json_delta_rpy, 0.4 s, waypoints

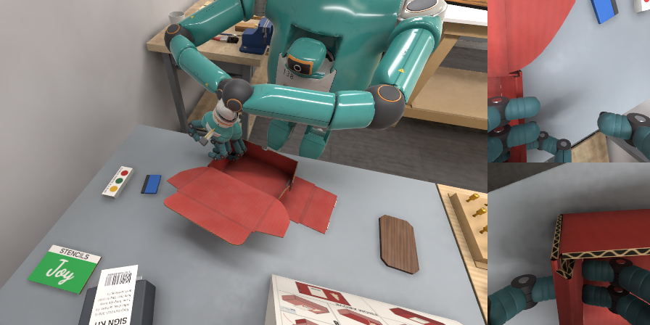R 432 -103 20, 14 3 -99, -8 100 2, 11, tips 0 -12 127, 12 17 131, -12 17 131. L 505 -133 109, 11 -45 -88, 4 -89 46, 46, tips 0 32 130, 12 -31 131, -12 -31 130. Base. Camera 830 215 607, -54 -34 -78, -56 83 2

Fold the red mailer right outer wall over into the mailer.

{"right": {"position": {"x": -0.5, "y": 1.0, "z": -1.0}, "rotation": {"roll": 0.0, "pitch": 0.1, "yaw": 0.0}, "grip": 0.00, "thumb": {"thumb_x": 0.0, "thumb_y": 9.2, "thumb_z": -4.6}, "index": {"index_x": 0.0, "index_y": -9.1, "index_z": -4.9}, "middle": {"middle_x": 0.0, "middle_y": -11.2, "middle_z": -6.3}}, "left": {"position": {"x": 1.0, "y": -2.5, "z": -7.0}, "rotation": {"roll": -0.1, "pitch": -0.2, "yaw": 0.1}, "thumb": {"thumb_x": 0.0, "thumb_y": 0.3, "thumb_z": -0.8}, "index": {"index_x": 0.0, "index_y": 0.2, "index_z": -0.1}, "middle": {"middle_x": 0.0, "middle_y": 0.1, "middle_z": 0.0}}, "base": {"forward": 0.0, "left": -0.1, "turn_left": 0.0}}
